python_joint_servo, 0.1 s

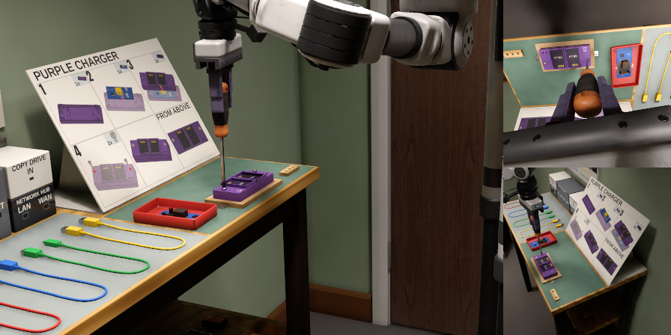R joints -70 98 75 123 75 98 135, 625 47 193, 1 0 -100, 18 98 0, 32. Torso joints 615. Camera 292 1515 518, 18 -94 -29, -98 -18 -5
arm.servo_j([-1.216, 1.713, 1.304, 2.146, 1.305, 1.707, 2.354])
arm.gripper.move(0.032)
torso.move(0.615)

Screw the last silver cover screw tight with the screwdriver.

arm.servo_j([-1.217, 1.715, 1.305, 2.146, 1.302, 1.704, 2.334])
arm.gripper.move(0.022)
